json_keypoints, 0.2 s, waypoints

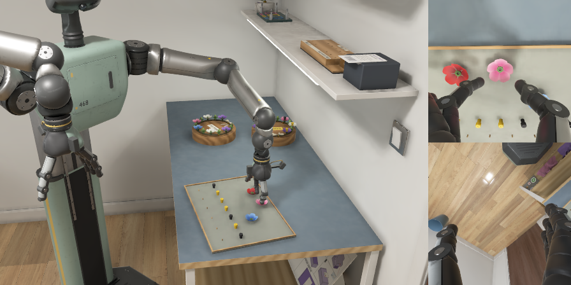R 420 -325 393, 0 0 -100, 0 100 0, 126, tips 0 -75 145, 23 74 147, 0 74 147, -23 74 147. L 568 354 50, -1 0 -100, 75 -67 -1, 46, tips 0 33 145, 23 -102 129, 0 -31 147, -23 -100 131. Base. Camera 1249 -820 944, -54 71 -45, 80 60 -1
{"right": {"points": [419.9, -325.1, 513.2, 419.8, -398.2, 393.2, 419.8, -252.1, 393.2], "thumb": [0.0, -75.3, 145.1], "index": [23.0, 73.6, 146.7], "middle": [0.0, 73.6, 146.7], "ring": [-23.0, 73.6, 146.7]}, "left": {"points": [568.3, 353.1, 169.7, 592.3, 331.7, 49.5, 543.0, 375.6, 49.9], "thumb": [0.0, 32.6, 145.0], "index": [23.0, -102.4, 129.0], "middle": [0.0, -31.1, 147.1], "ring": [-23.0, -100.2, 131.4]}, "base": [0.0, 0.0, 0.000]}

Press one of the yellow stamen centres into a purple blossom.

{"right": {"points": [420.8, -325.9, 512.7, 420.7, -398.8, 392.7, 420.6, -252.7, 392.8]}, "left": {"points": [567.2, 353.6, 155.9, 591.6, 332.0, 35.7, 541.9, 376.3, 36.1], "thumb": [0.0, 33.1, 145.0], "index": [23.0, -102.1, 129.2], "middle": [0.0, -31.5, 147.0], "ring": [-23.0, -102.7, 129.0]}, "base": [0.6, 0.5, 0.000]}
